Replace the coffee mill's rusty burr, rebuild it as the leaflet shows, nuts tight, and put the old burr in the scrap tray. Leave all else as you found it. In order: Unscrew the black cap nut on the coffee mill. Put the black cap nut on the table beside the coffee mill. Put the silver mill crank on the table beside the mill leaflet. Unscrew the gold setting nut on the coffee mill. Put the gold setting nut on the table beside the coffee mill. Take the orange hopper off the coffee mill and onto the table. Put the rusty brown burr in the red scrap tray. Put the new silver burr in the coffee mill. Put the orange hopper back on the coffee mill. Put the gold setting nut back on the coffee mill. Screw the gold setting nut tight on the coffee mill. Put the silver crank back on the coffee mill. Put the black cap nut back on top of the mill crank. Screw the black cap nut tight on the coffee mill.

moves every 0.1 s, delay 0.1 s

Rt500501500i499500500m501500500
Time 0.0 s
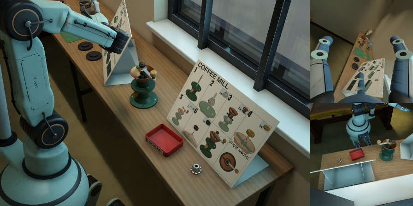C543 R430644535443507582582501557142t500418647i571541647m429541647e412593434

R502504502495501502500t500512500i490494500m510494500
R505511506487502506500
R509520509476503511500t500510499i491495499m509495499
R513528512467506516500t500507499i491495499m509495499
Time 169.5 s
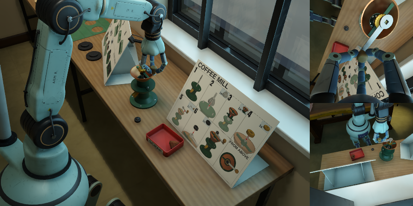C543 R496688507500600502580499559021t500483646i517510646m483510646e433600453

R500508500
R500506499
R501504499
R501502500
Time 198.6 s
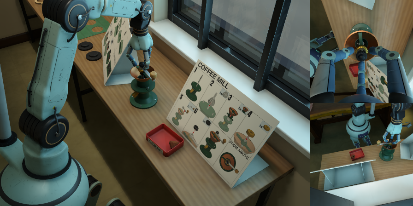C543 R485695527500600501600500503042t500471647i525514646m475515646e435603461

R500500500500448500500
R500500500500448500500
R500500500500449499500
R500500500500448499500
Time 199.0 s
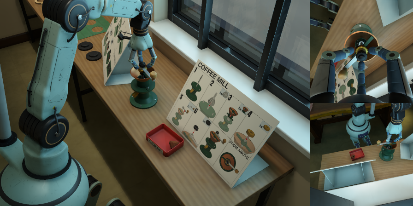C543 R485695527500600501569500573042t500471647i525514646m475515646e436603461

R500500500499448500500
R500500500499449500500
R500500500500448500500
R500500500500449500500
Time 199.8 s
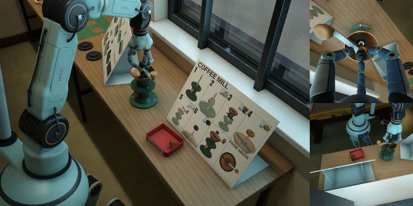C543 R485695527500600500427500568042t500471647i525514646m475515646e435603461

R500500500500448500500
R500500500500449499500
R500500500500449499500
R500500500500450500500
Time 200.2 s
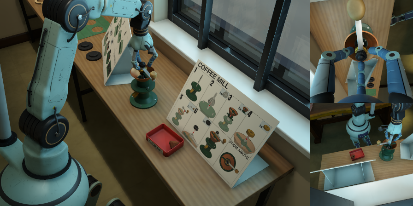C543 R485695527500600501400500497042t500471647i525514646m475515646e436603461

R500500500500455500500
R500500500500466500500t500505500i496498500m504498500
R500500500500479500500
R500500500500493500500t500505500
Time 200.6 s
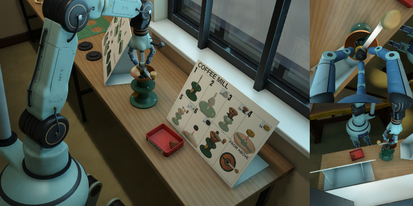C543 R485695527500600500419500441038t500473647i523513646m476514646e436603461

Rt500505500i496498500m504498500
R500500500500501500500t500505500m504498500
Rt500505500i497498500m504498500
R500500500500501500500t500501500i496498500m504498500
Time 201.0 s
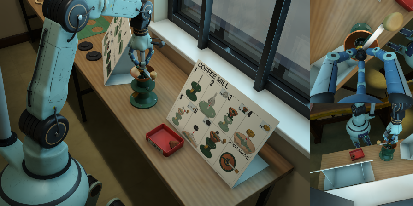C543 R485695527500600500421500439028t500479647i519511646m481511646e436603461

Ri496498500m504498500
Ri499499500m499500500
R500500500500504500500t500508497i494496497m506496497
R500500500500523500500t500514494i486492492m514492492
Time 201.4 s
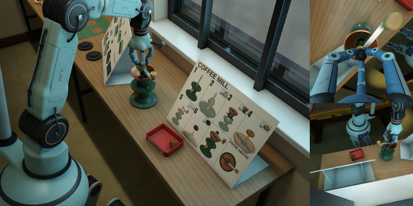C543 R485695527500600500419500442024t500480647i517510647m483510646e436603461

R500500500500543500500
R500500500500552500500t500513494i486493492m514491492
R500500500500554500500t500514493i484492491m515490491
R499500500500554500500t500516493i482490490m517489490
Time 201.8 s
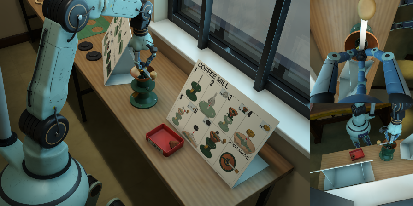C543 R485695527500600501400500500022t500481646i517509646m484510646e436603461

R499500500500555500500t500516492m518488489
R500500500500554501500
R500500500500555501500
R500499500500553500500
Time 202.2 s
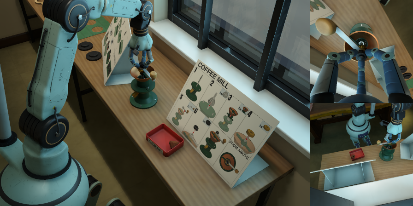C543 R485695527500600500432500573021t500481646i516509646m484510646e436603461

R499499500500555500500
R499500500500555500500
R500500500501554501500
R500499500501554501500
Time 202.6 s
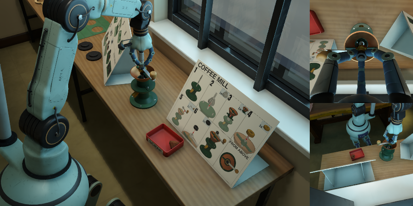C543 R485695527500600500507500600021t500481646i516509646m484510646e436603462

R500499500500555500500
R500500500500555500500
R500500500500554500500
R500499500500554500500
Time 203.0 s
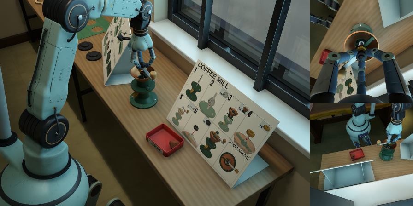C543 R485695527500600500578500562021t500482646i516509646m484510646e436603461

R500500500500555500500
R500500500501554500500
R500499500501555500500
R500499500500555500500
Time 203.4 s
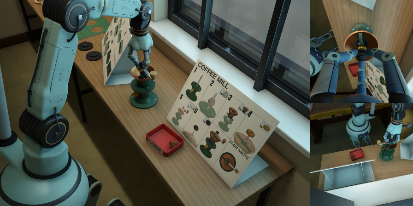C543 R485695527500600500599500485021t500482646i516509646m484510646e436603462

R500500500500554501500
R500500500500555500500
R500499499500554500500
R500500500500554500500
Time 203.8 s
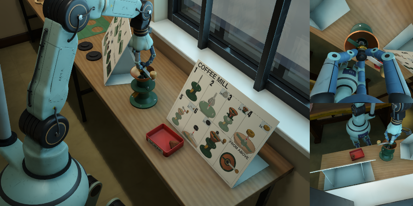C543 R485695527500600500556500417021t500482646i516509646m484510646e436603462

R500500500500554500500
R499499499500555500500
R500500499500550500500t500512495i486492493m514491493
R500500500500531500500t500504498i495497498m505497498
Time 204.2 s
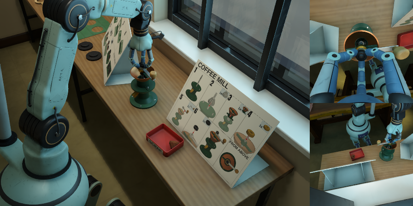C543 R485695527500600500477500403021t500481646i517509646m484510646e436603462

R500499500500505500500t500499500i501501500m499501500
R500500500500479500500t500497500i502502500m497502500
R500500500500459500500t500496500i504503500m496502500
R500500500500450500500t500491500i508504500m492504500
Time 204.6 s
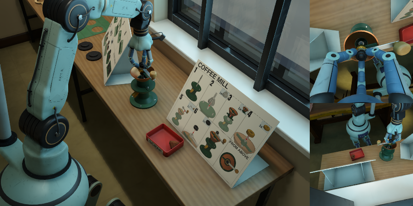C543 R485695527500600500482500402027t500478646i518511646m482511646e436603462

R500500500500447500500t500493500i506503500m494503500
R500500500500447500500t500496500
R500500500500448499500
R500500500500447499500
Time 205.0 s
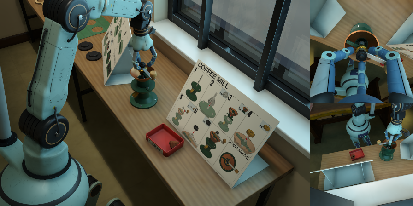C543 R485695527500600500558500418041t500471647i525514646m476514646e436603462

R500500500500449500500
R500500500500449500500m499500501
R500500500500448500500
R500500500500448500500
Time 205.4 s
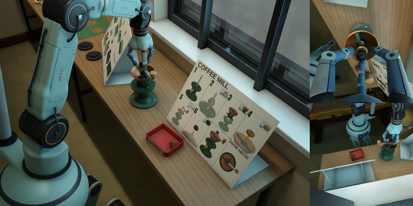C543 R485695527500600500599500483042t500471647i525514646m475515647e435603461

R500500500500448500500
R500500500500448500500
R500500500500449500500
R500500500499447500500
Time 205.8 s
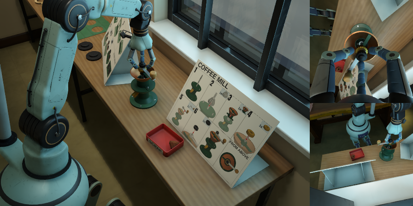C543 R485695527500600501582500557042t500471647i525514646m474515647e435603461

R500500500499447499500
R500500500500449500500
R500500500500448500500
R500500500500449500500
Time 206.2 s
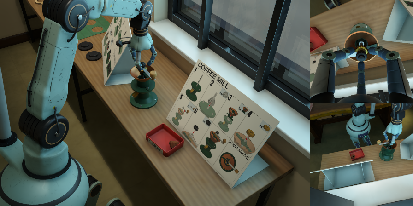C543 R485695527500600500516500599042t500471647i525514646m474515647e436603461

R500500500500449500500
R500500500500448499500
R500500500500449499500
R500500500500447500500
